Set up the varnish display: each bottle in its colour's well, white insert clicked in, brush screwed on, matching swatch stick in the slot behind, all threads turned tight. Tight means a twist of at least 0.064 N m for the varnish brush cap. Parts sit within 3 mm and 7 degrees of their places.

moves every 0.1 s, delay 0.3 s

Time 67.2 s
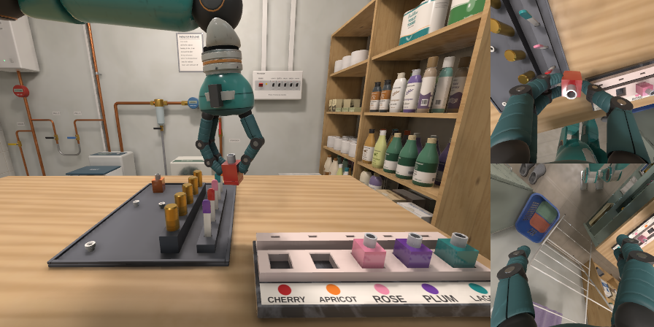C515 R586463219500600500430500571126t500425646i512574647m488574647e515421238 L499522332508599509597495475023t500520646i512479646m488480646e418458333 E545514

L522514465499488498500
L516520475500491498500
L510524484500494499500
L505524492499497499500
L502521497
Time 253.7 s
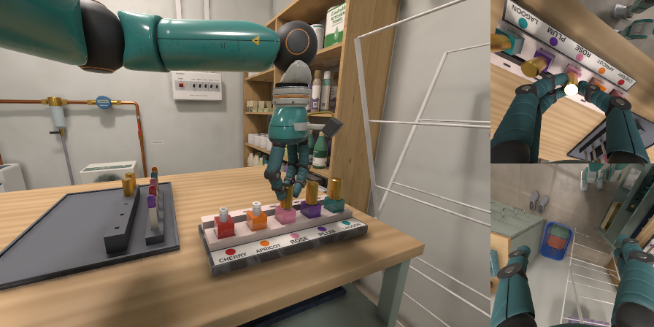C514 R589464215500600500430500571126t500425646i512574647m488574647e518421234 L521533337500600499419499441013t500516645i512486646m488487646e446473334 E545514

L499501499500499500500t500502500i500498500m500498500
L499501500500495500500t500503500i500497500m500497500
L500501500500488500500t500504500i500496500m500496500e501496500
L500501500500480500500t500505500i500494500m500493500
L500499499501467500500t500503500
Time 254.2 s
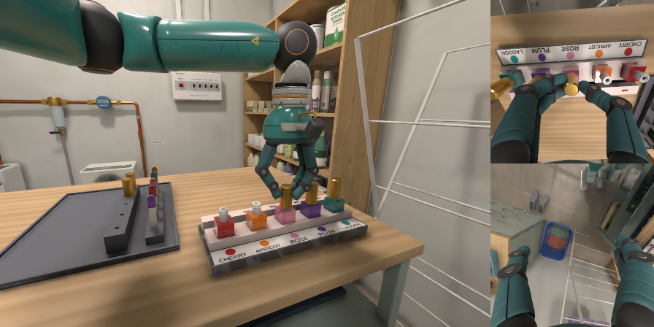C514 R589464215500600500430500571126t500425646i512574647m488574647e518421234 L521533336500600499403499474017t500518645i512484647m488485646e446473334 E545514

L501500499500455500500i500497500
L501500500500449500500
L501500500500447500500
L501500499500447500500
L501500499500451500500
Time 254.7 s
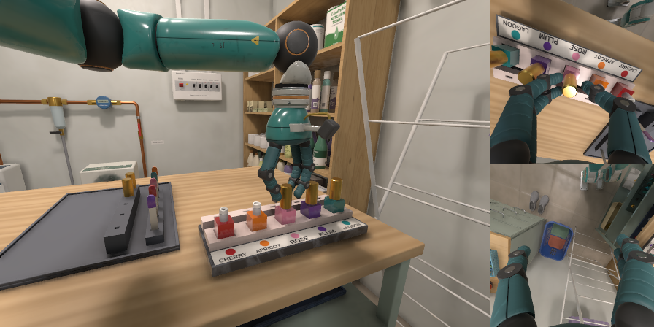C514 R589464215500600500430500571126t500425646i512574647m488574647e518421234 L521533336500600499433499426027t500523645i512478647m488478646e446472334 E545514

L501500500500469500500
hold
L500500500500498500500
hold
hold
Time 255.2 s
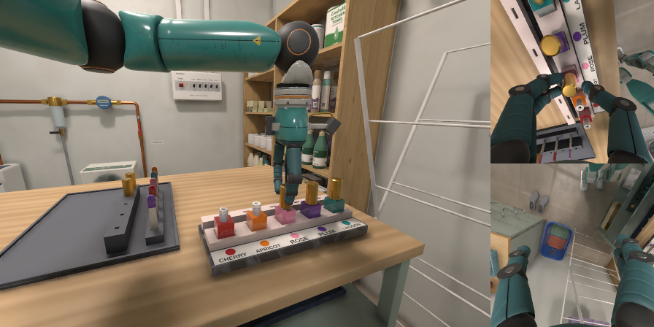C514 R589464215500600500430500571126t500425646i512574647m488574647e518421234 L522533336500600499503499400028t500523645i512478647m488478646e447473334 E545514

L500500500500479500500
L500500500500457500500e501497500
L501501500500448500500
L501500501501448500500
L501500501500447500500
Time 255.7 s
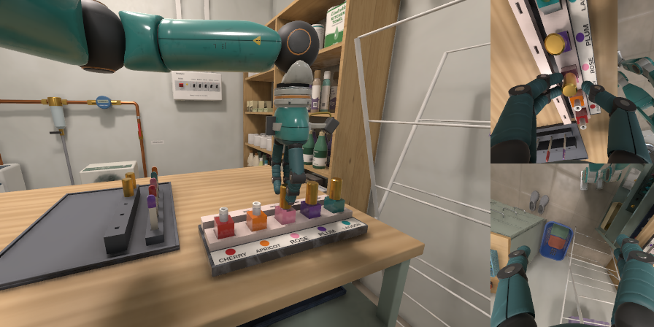C514 R589464215500600500430500571126t500425646i512574647m488574647e518421234 L522533336500600499534499406028t500523645i512478647m488478646e447472334 E545514

L501500501500447500500
L500500501500447500500
L500500501500447500500
L500500501500448500500
L500500501500447500500e501497500
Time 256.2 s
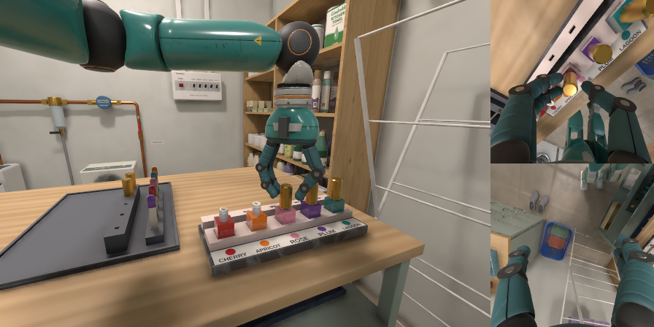C514 R589464215500600500430500571126t500425646i512574647m488574647e518421234 L522533336500600499594500465028t500523645i512478647m488478646e447472334 E545514

L500500501500447500500
L499500501500447500500t500497500i500504500m500504500
L499501501500447501500t500496500i500505500
L499500501500450501500i500505500m500504500
L500500500500466500500t500496500i500505500m500504500
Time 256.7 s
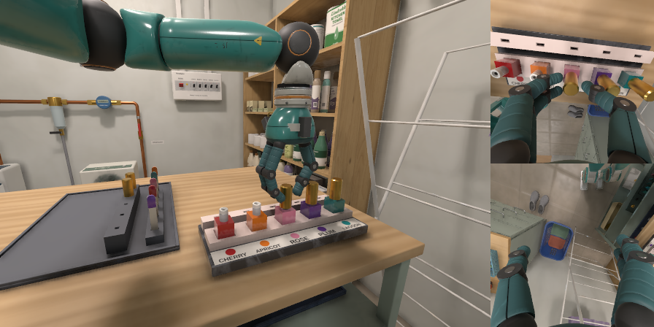C514 R589464215500600500430500571126t500425646i512574647m488574647e518421234 L522533337500600499575501566027t500522645i512479647m488478646e447472334 E545514

L500500500500484500500t500496500i500505500m500504500
L500500500500495500500i500505500m500504500
L500500500500500500500t500501500i500501500m500504500
L500500500500502500500i500500499m500504500
L500500500500506500500m500505500
